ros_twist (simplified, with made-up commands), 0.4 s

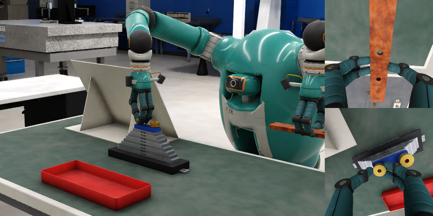R 538 -60 138, 0 0 -100, 17 99 0, 22, tips 0 -20 145, 12 18 147, -12 19 147. L 434 483 184, 1 0 -100, -98 -18 -1, 29, tips 0 24 129, 12 -22 131, -12 -22 131. Base. Camera 1454 1155 499, -62 -75 -21, -77 64 1

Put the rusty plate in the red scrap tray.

right_twist: {linear: {x: -0.005, y: 0.002, z: 0.106}, angular: {x: 0.00, y: 0.00, z: 0.15}}
right_gripper: {position: 0.041}
right_thumb: {thumb_x: 0.000, thumb_y: -0.021, thumb_z: 0.000}
right_index: {index_x: 0.000, index_y: 0.027, index_z: 0.001}
right_middle: {middle_x: 0.000, middle_y: 0.018, middle_z: 0.000}
left_twist: {linear: {x: 0.000, y: 0.000, z: 0.000}, angular: {x: 0.00, y: 0.00, z: 0.00}}
left_gripper: {position: 0.015}
left_thumb: {thumb_x: 0.000, thumb_y: 0.000, thumb_z: 0.000}
left_index: {index_x: 0.000, index_y: 0.000, index_z: 0.000}
left_middle: {middle_x: 0.000, middle_y: 0.000, middle_z: 0.000}
cmd_vel: {linear: {x: 0.000, y: 0.000}, angular: {z: 0.000}}
